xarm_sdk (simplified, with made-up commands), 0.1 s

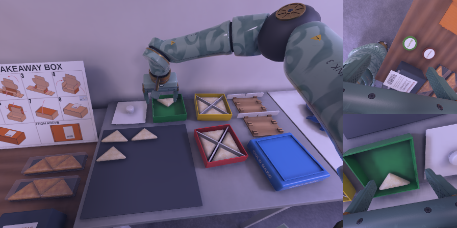R 640 -155 75, 22 -5 -97, 25 97 0, 97. L 285 429 155, -1 0 -100, 100 0 -1, 110. Base. Head -21 46. Camera 187 -28 470, 66 -25 -71, -35 -94 0
right.set_servo_cartesian([640.4, -155.0, 75.3, 179.8, 13.0, 165.3])
right.set_gripper_position(751)
left.set_servo_cartesian([285.3, 429.2, 155.1, -179.5, 0.3, 89.8])
left.set_gripper_position(850)
base.move(0.0, 0.0, 0.0)
head.move(-20.5, 45.6)

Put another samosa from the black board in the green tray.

right.set_servo_cartesian([595.8, -115.5, 74.9, 179.8, 8.0, 165.3])
left.set_servo_cartesian([285.4, 429.5, 154.9, -179.5, 0.3, 89.8])
head.move(-20.4, 45.6)
